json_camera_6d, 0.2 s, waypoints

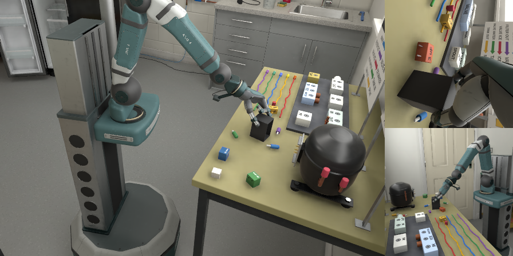R 261 -28 1078, 39 92 -7, 80 -30 51, 36, tips 14 11 125, 15 82 126, 6 44 67. Base. Camera 643, 5 -82 -57
{"arm": {"position": [0.261, -0.028, 1.078], "rotation": [-0.451, 0.257, 0.854, 0.804, -0.299, 0.515], "gripper": 0.036, "thumb": [0.014, 0.011, 0.125], "index": [0.015, 0.082, 0.126], "middle": [0.006, 0.044, 0.067]}, "base": [0.000, 0.000, 0.000]}

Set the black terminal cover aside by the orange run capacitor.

{"arm": {"position": [0.261, -0.031, 1.076], "rotation": [-0.451, 0.244, 0.859, 0.809, -0.295, 0.508], "gripper": 0.044, "thumb": [0.015, 0.005, 0.125], "index": [0.015, 0.088, 0.126], "middle": [0.006, 0.044, 0.069]}, "base": [0.000, 0.000, 0.000]}
